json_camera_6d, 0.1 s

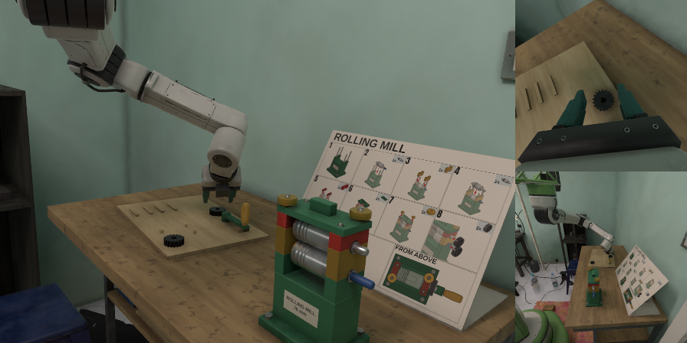R -107 67 1159, -16 53 83, 98 -1 20, 57. Base. Camera 393, 4 -97 -23
{"arm": {"position": [-0.107, 0.067, 1.159], "rotation": [-0.110, -0.850, 0.516, 0.981, -0.008, 0.196], "gripper": 0.057}, "base": [0.000, 0.000, 0.000]}

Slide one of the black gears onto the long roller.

{"arm": {"position": [-0.107, 0.070, 1.160], "rotation": [-0.108, -0.850, 0.516, 0.981, -0.008, 0.193], "gripper": 0.057}, "base": [0.000, 0.000, 0.000]}
